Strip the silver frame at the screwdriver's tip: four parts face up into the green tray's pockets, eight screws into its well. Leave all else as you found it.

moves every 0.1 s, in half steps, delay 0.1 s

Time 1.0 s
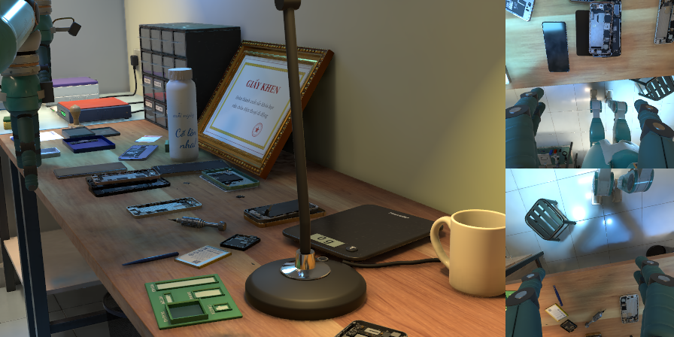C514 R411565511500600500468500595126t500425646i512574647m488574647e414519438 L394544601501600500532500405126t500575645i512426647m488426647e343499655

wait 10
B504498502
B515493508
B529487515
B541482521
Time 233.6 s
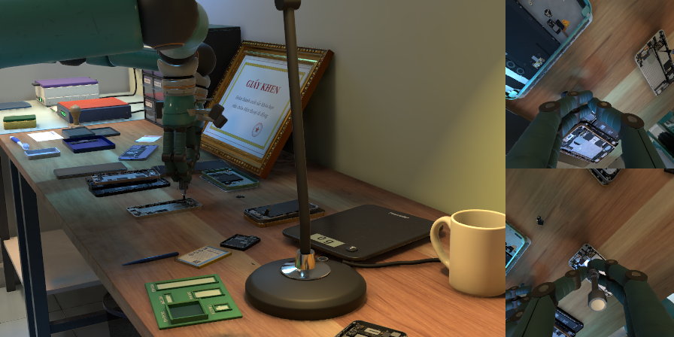C514 R465582562500600500472500404004t500490645i512511646m488512646e469507489 L460588599481595477466472410000t500506645i512496646m488497646e401526635

R500500502i500491496
hold
R500502500
R500504500
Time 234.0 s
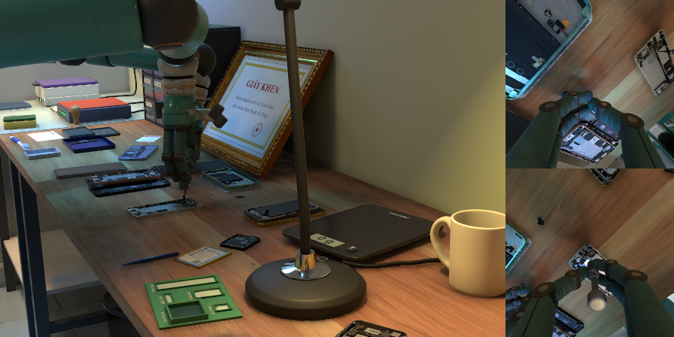C514 R465582562500600500471500404004t500490645i512511646m488512646e469507489 L460588599481595477467472410000t500506645i512496646m488497646e401526635

R500506500
hold
R500504500t500515493i500490496m500487495
Rt500517492i500489496m500485494
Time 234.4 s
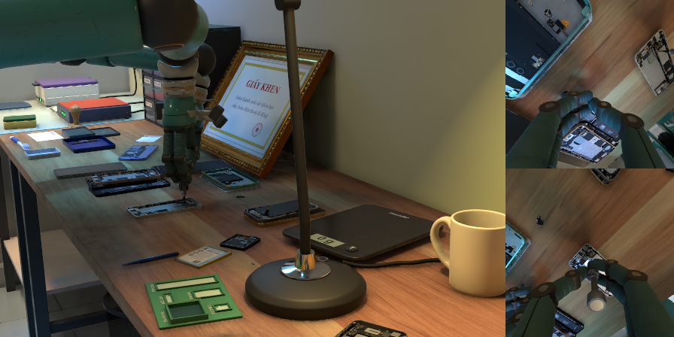C514 R465582562500600500471500404004t500490645i512511646m488512646e469508489 L460588599481595477466472410000t500506645i512496646m488497646e401526635

Rt500519490i500487494m500484493
Ri500486494m500483493
hold
Rt500519490
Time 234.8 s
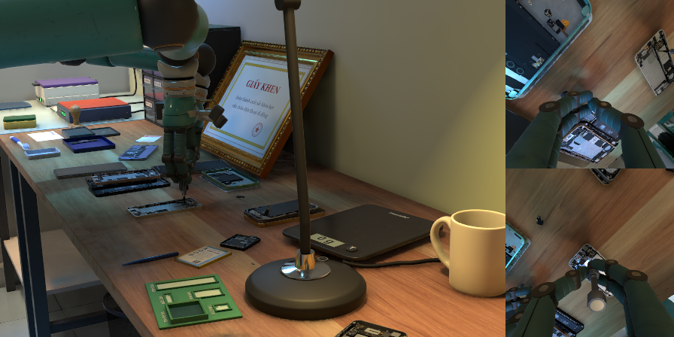C514 R465582562500600500471500404004t500490645i512511646m488512646e469508489 L460588599481595477466472410000t500506645i512496646m488497646e401526635

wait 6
R500504500
hold
hold
R500502500
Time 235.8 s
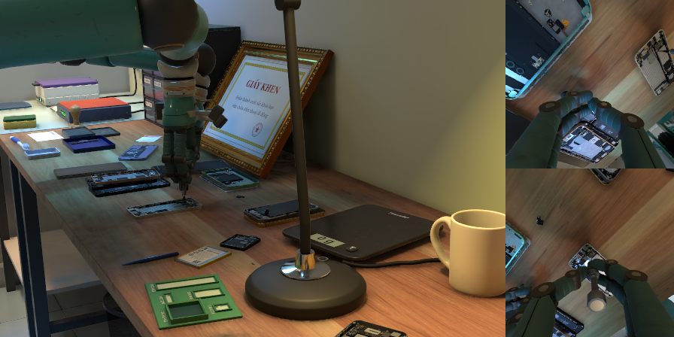C514 R465582562500600500471500404004t500490645i512511646m488512646e469508489 L460588599481595477466472410000t500506645i512496646m488497646e401526635

R500500500
R500498500
R502498500t500516492i500489496m500486494
R502500500t500513494i500491497m500488495
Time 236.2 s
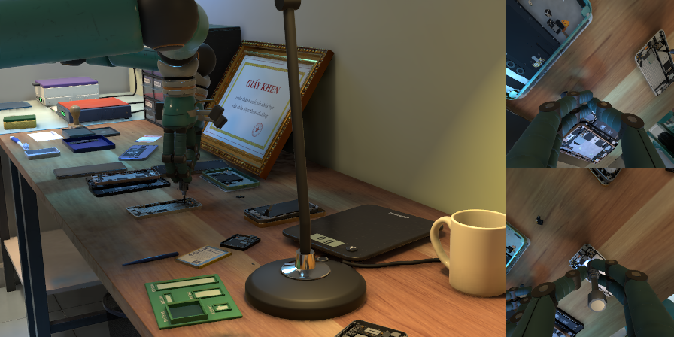C514 R465582562500600500471500404004t500490645i512511646m488512646e469507489 L460588599481595477467472410000t500506645i512496646m488497646e401526635

R502502500
R500504500
R500506500i500491496
Rt500515493i500490496m500486494
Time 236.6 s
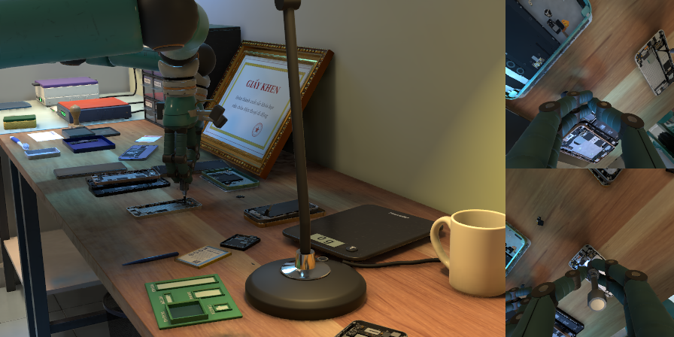C514 R465582562500600500471500404004t500490645i512511646m488512646e469508489 L460588599481595477466472410000t500506645i512496646m488497646e401526635

Rt500517491i500488495m500485493
Rt500519490i500487494m500483492
Ri500486494
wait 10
R500502500
R500498500
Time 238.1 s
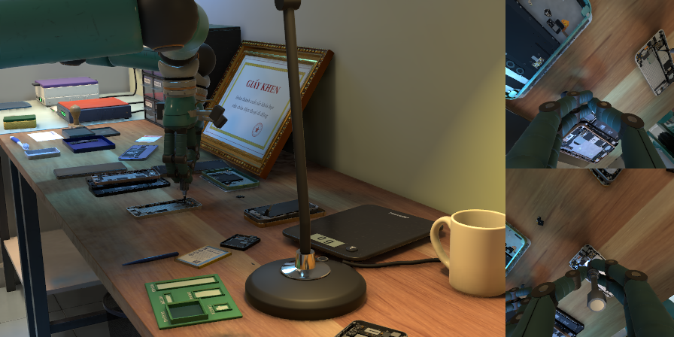C514 R465582562500600500471500404004t500490645i512510646m488512645e469508489 L460588599481595477466472410000t500506645i512496646m488497646e401526635

hold
Rt500514493i500491496m500488495
R500500498t500513494i500491497
R500502498
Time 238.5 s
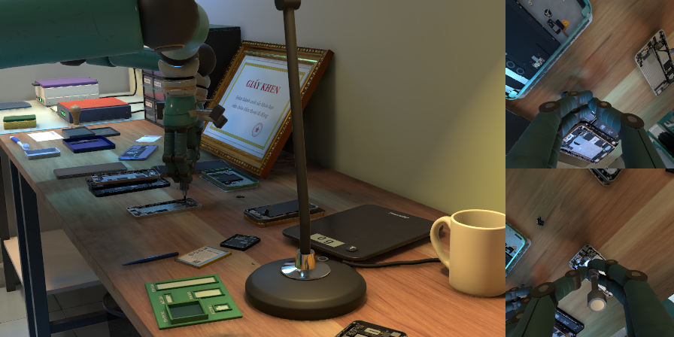C514 R465582562500600500471500404004t500490645i512511646m488512646e469508489 L460588599481595477466472410000t500506645i512496646m488497646e401526635

R500504500
R498504500
Rt500515493i500490496m500487495
R500504500t500517492i500489495m500485494
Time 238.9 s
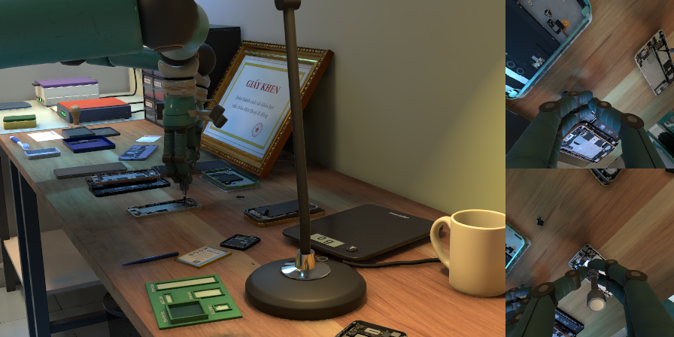C514 R465582562500600500471500404004t500490645i512511646m488512646e469508489 L460588599481595477466472410000t500506645i512496646m488497646e401526635

Rt500519490i500487494m500484493
Ri500486494m500483493
hold
Rt500519490i500487494
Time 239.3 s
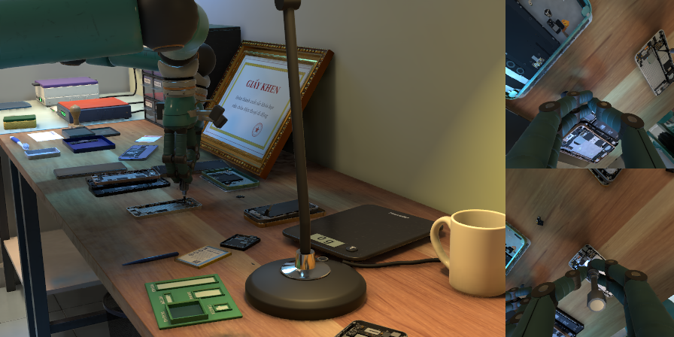C514 R465582562500600500471500404004t500490645i512510646m488512646e470508489 L460588599481595477467472410000t500506645i512496646m488497646e401526635

hold
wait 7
R500502500
R500500500
R500498500
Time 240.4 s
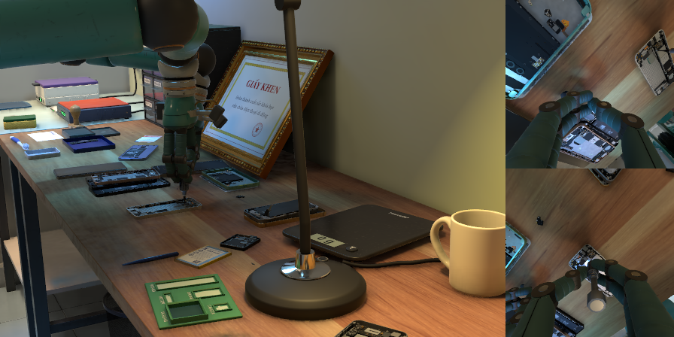C514 R465582562500600500471500404004t500490645i512510646m488512646e469508489 L460588599481595477466472410000t500506645i512496646m488497646e401526635

R500496500t500517491i500489495m500485493
R500492500t500513494i500492497m500488495
R500490500
R500488500500506500500
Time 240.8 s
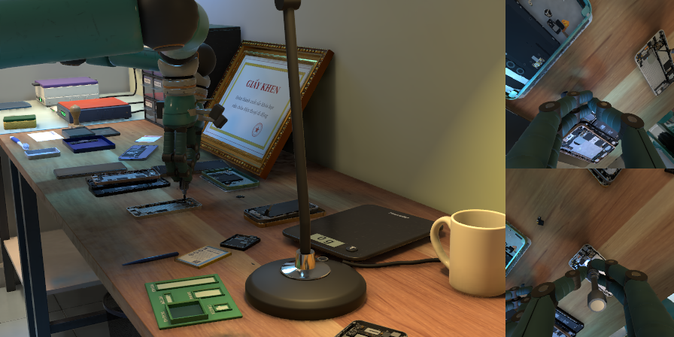C514 R465581562500600500471500404004t500490645i512511646m488512646e469507489 L460588599481595477466472410000t500506645i512496646m488497646e401526635

R500492498500542500500
R502498498500580500500e500492498
R502500498500598500500
R502500498500602500500t500516493i500489496m500486494
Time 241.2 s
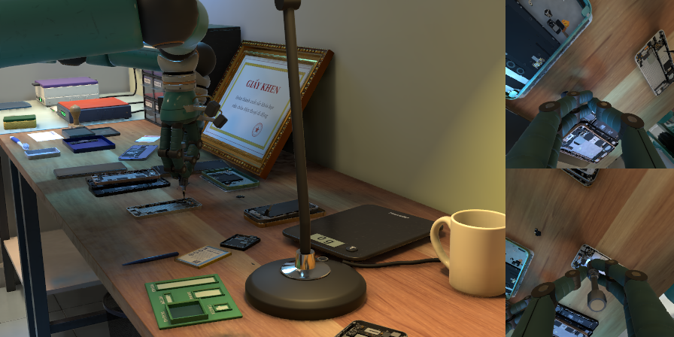C514 R465580562500600500444500417004t500490645i512511646m488512646e469506489 L460588599481595477467472410000t500506645i512496646m488497646e401526635

R500498498502602500500t500518491i500488495m500485493e499492496
R499500496500604500500t500520490i500486494m500483492
R498498498500604500500
R498502498500602500500e500496498
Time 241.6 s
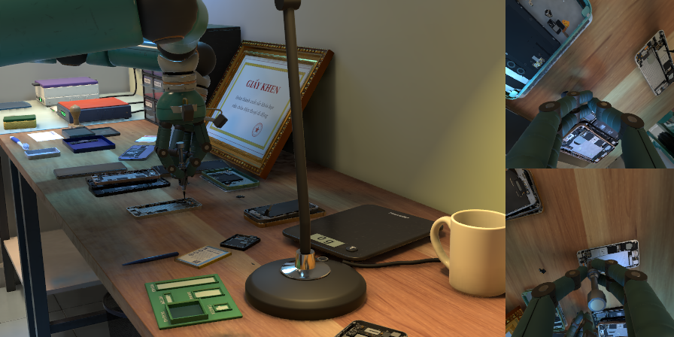C514 R465580561500600500401500487004t500490645i512511646m488512646e469505488 L460588599481595477466472410000t500506645i512496646m488497646e401526635

R498502498502602500500
R500500498502602500500e499492496
R498500498500604500500
R498498498500604500500e498490502
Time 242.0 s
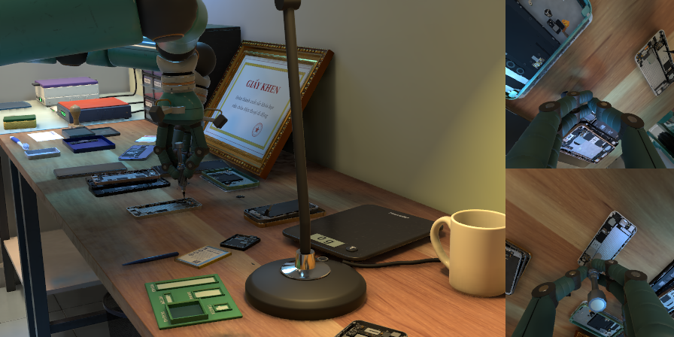C514 R465580560500600500419500558004t500490645i512511646m488512646e469504488 L460588599481595477467472410000t500506645i512496646m488497646e401526635

R496500501500602500500
R498500500502602500500
R496500501502604502500e499494504
R498498500502596502500
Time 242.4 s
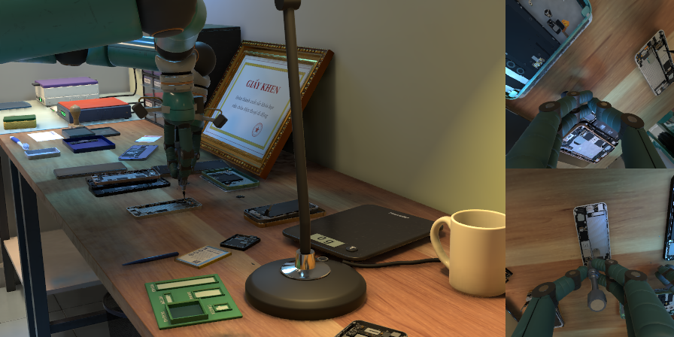C514 R464580560500600500482500598004t500490645i512511646m488512646e469502488 L460588599481595477466472410000t500506645i512496646m488497646e401526635

R498500502500560500500
hold
R500500500500504500500t500517491i500488495m500485493
Rt500513494i500491497m500488495
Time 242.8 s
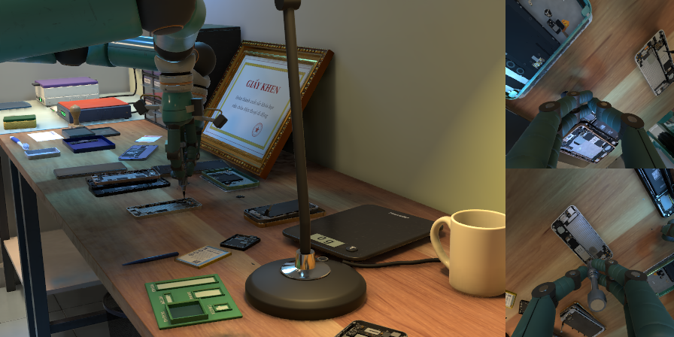C514 R464580561500600500518500598004t500490645i512511646m488512646e469502489 L460588599481595477467472410000t500506645i512496646m488497646e401526635

hold
hold
Ri500491496
hold
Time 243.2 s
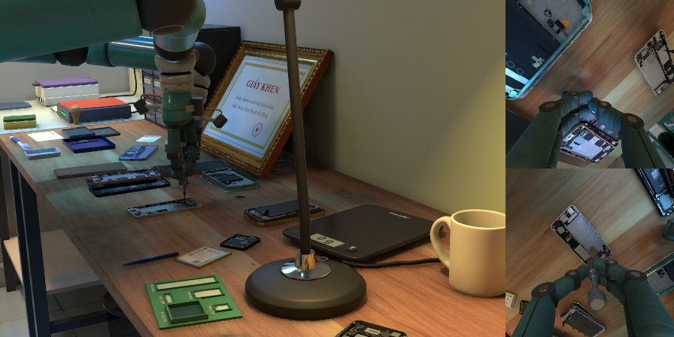C514 R464580561500600500518500598004t500490645i512511647m488512646e469502489 L460588599481595477467472410000t500506645i512496646m488497646e401526635

hold
hold
hold
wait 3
R500500502500544500500
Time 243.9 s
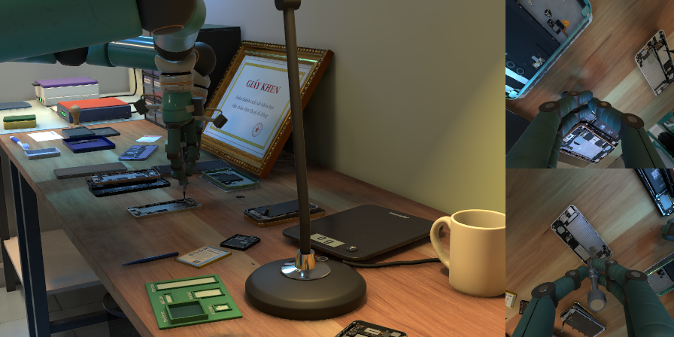C514 R464580561500600500518500598004t500490645i512511646m488512646e469502489 L460588599481595477467472410000t500506645i512496646m488497646e401526635

R498500502500586500500e497490509
R498500502500604500500t500515493i500490496m500487495
R499498504502606500500t500517492i500489495m500485494
R500500502500606500500t500519490i500487494m500484492e498492502
